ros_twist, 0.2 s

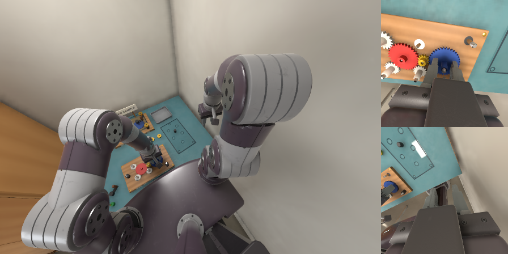R 249 -297 245, 0 -1 -100, -30 -95 1, 36. L 296 11 46, 1 0 -100, -5 -100 0, 30. Base. Camera -1 -38 766, 44 -28 -85, -54 -84 0

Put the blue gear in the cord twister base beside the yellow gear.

right_twist: {linear: {x: 0.000, y: 0.000, z: 0.000}, angular: {x: 0.00, y: 0.00, z: 0.00}}
right_gripper: {position: 0.036}
left_twist: {linear: {x: 0.003, y: -0.003, z: 0.004}, angular: {x: 0.00, y: 0.00, z: 0.00}}
left_gripper: {position: 0.034}
cmd_vel: {linear: {x: 0.000, y: 0.000}, angular: {z: 0.00}}
